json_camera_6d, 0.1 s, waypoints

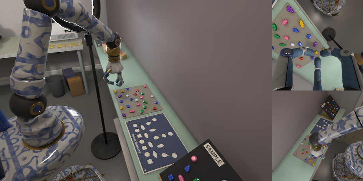R -115 -36 909, -2 80 59, -64 -46 61, 18, tips 0 -19 131, 14 8 131, -14 8 131. Base. Camera 1467, 1 -80 -60
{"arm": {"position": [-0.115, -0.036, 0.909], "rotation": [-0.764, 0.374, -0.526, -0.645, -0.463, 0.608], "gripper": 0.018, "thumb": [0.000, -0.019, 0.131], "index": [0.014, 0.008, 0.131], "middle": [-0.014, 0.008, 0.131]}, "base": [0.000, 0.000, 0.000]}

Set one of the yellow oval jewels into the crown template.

{"arm": {"position": [-0.120, -0.033, 0.930], "rotation": [-0.731, 0.406, -0.548, -0.682, -0.449, 0.578], "gripper": 0.022, "thumb": [0.000, -0.020, 0.133], "index": [0.016, 0.010, 0.133], "middle": [-0.016, 0.010, 0.133]}, "base": [0.000, 0.000, 0.000]}
